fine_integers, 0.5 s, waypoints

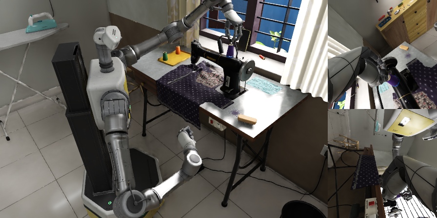R 432 -178 717, 62 73 -29, -59 68 45, 0, tips 22 48 87, 19 52 135, 6 47 80, -11 44 71. L 747 135 1085, 0 -1 -100, -45 89 -1, 15, tips 16 -33 134, 26 -64 135, 5 -66 135, -11 -47 60. Base. Camera 165 -1117 1607, 11 79 -60, 98 -18 -5
43214,-17795,71722,-3723,19324,9165,0,2250,4786,8702,1894,5155,13451,626,4674,8006,-1070,4355,7138,74710,13493,108460,7289,-30543,147,1528,1575,-3317,13352,2566,-6363,13514,501,-6566,13543,-1080,-4704,6026,0,0,0

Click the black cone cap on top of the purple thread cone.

43220,-17773,71723,-3738,19328,9153,0,2276,4844,8763,1840,5248,13459,624,4698,8046,-1054,4356,7163,74847,13662,108431,7359,-30596,228,0,1675,-6917,11753,2251,-4533,12733,552,-4638,12548,-1079,-4640,6036,-10,-5,-3
